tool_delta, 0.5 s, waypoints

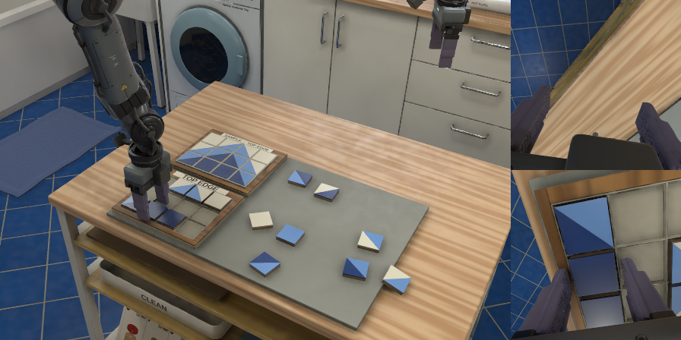R -221 806 974, 0 100 0, 53 0 85, 54. L 442 596 1292, 0 100 0, -4 0 -100, 94. Base. Camera 849, 0 59 81, 100 0 0

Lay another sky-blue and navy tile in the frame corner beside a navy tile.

R420499480500500457506 L500500500 B500500500
